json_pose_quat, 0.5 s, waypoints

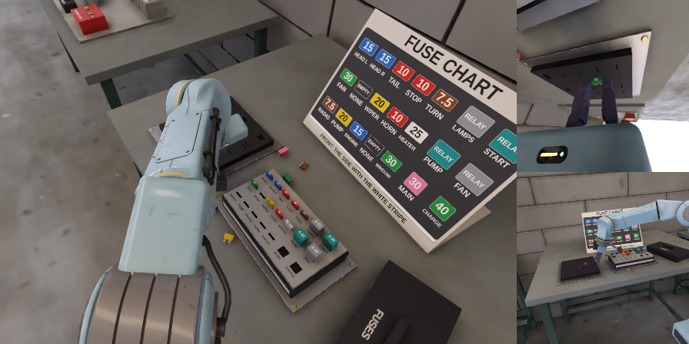R 441 501 66, 16 29 -94, -99 9 -14, 18. Base. Camera 253 67 585, 37 51 -78, 82 -57 2
{"arm": {"position": [0.441, 0.501, 0.066], "rotation": [0.160, -0.671, 0.722, 0.052], "gripper": 0.018}, "base": [0.000, 0.000, 0.000]}

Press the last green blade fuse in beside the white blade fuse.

{"arm": {"position": [0.436, 0.421, 0.084], "rotation": [0.110, -0.837, 0.494, -0.209], "gripper": 0.010}}
